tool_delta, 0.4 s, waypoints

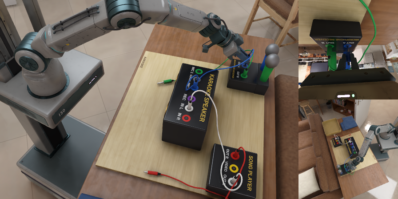R 390 735 817, 76 64 -8, 10 0 100, 14. Base. Camera 845, 0 77 63, 100 0 0

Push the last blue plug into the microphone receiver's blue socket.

R519500516500500500486 B500500500
